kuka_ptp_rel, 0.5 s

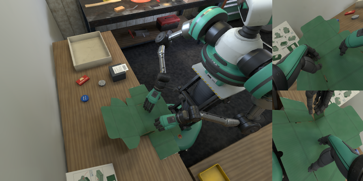R joints 32 44 -67 117 23 -60 40, 377 -56 36, -4 -3 -100, 85 52 -5, 96, tips 16 -12 123, 21 106 124, 5 98 129, -13 107 122, -28 104 102. L joints -5 18 -19 124 11 -64 22, 420 88 99, 11 -23 -97, -98 15 -15, 16, tips 15 -31 124, 21 -62 125, 4 -62 125, -12 -63 122, -28 -65 109. Torso joints 341. Base. Camera 686 294 867, -24 -51 -83, -92 40 3

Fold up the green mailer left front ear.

R: PTP_REL {A1 7.76, A2 3.55, A3 -4.74, A4 -4.99, A5 17.89, A6 11.68, A7 -25.20}
R: SET_middle({middle_x -0.6, middle_y 4.2, middle_z -1.5})
L: PTP_REL {A1 -11.85, A2 5.70, A3 12.59, A4 3.43, A5 18.57, A6 4.18, A7 -0.18}
L: GRIP(16.5)
